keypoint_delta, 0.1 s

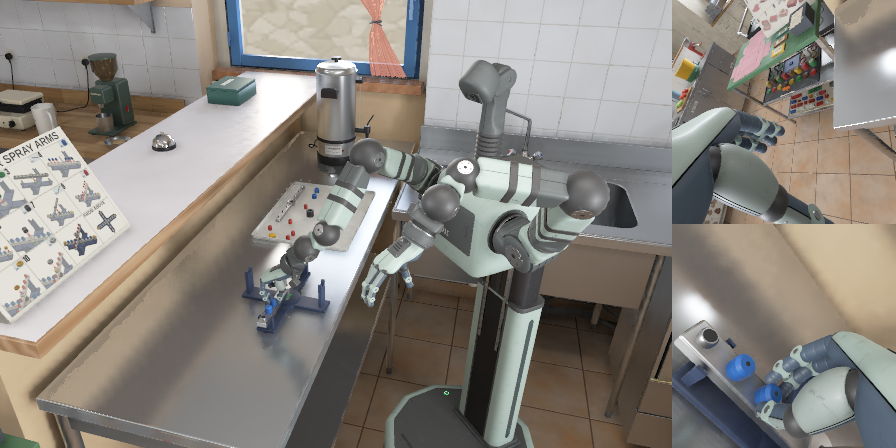R -173 937 1254, -1 100 0, -95 -1 30, 12, tips 12 24 104, 20 50 105, 4 49 104, -8 36 47. L 102 651 903, 0 100 0, 90 0 43, 81, tips 13 10 103, 18 -89 104, 3 -89 105, -11 -90 102. Base. Camera 1005, 0 49 87, 100 0 0

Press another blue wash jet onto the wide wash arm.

R501500500503500498495500501t499500500i499501500m499501500r500500500 L500500500500500500500499500
